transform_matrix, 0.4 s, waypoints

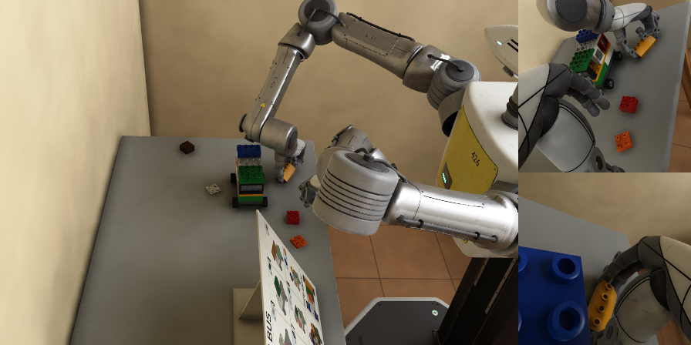R 458 -328 16, 0 0 -100, -49 -87 0, 57, tips 13 14 134, 26 87 135, 7 87 135, -11 44 68. L 397 -54 132, 0 0 -100, -67 74 0, 75, tips 11 -5 133, 25 -96 136, 7 -96 135, -11 -43 71. Base. Camera 642 878 1076, -7 -75 -66, -100 4 6
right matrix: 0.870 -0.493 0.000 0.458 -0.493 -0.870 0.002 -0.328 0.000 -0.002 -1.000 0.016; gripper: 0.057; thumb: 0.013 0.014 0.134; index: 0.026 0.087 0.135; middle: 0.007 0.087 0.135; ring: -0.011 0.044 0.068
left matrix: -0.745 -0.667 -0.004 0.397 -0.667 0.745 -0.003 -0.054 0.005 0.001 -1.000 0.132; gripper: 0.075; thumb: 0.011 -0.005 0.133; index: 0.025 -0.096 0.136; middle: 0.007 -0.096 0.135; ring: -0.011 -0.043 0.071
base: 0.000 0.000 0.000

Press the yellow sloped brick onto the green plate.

right matrix: 0.870 -0.493 0.001 0.458 -0.493 -0.870 0.003 -0.328 -0.001 -0.003 -1.000 0.049; gripper: 0.043; thumb: 0.016 0.055 0.123; index: 0.024 0.065 0.132; middle: 0.007 0.067 0.130; ring: -0.011 0.045 0.063
left matrix: -0.745 -0.666 -0.006 0.397 -0.666 0.746 -0.004 -0.054 0.007 0.001 -1.000 0.132; thumb: 0.011 -0.006 0.133
